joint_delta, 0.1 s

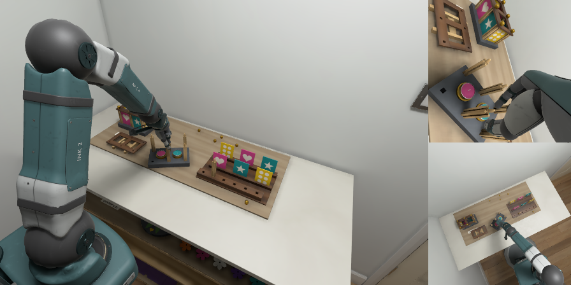R joints -18 20 121 2 -26, 546 156 127, 12 -24 -96, 78 62 -6, 14, tips 15 27 124, 15 67 126, 6 43 74. Torso joints 604. Base. Camera -7 -368 724, 69 39 -62, 52 -85 4

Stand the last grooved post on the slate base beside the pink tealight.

R544470508521519501t500500500i500500500m500500500 B500500500
